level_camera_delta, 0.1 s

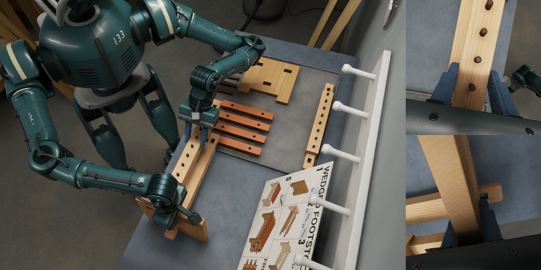R -139 903 275, 0 100 -1, -37 -1 -93, 18. L -83 868 500, -19 89 -42, -92 -1 39, 40. Base. Camera 1863, -6 86 51, 100 7 0

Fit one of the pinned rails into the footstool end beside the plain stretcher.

R500504501501500500482 L497499494500500500461 B500500500
